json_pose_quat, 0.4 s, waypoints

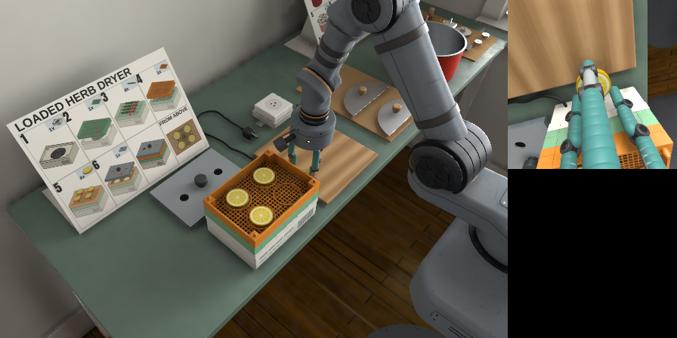R 512 -4 56, 0 0 -100, -87 -49 0, 51. Base. Camera 104 610 888, 46 -48 -74, -72 -69 0
{"arm": {"position": [0.512, -0.004, 0.056], "rotation": [0.001, -0.862, 0.506, -0.002], "gripper": 0.051}, "base": [0.000, 0.000, 0.000]}

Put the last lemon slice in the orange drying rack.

{"arm": {"position": [0.505, 0.021, 0.165], "rotation": [0.001, -0.837, 0.548, 0.000], "gripper": 0.050}}
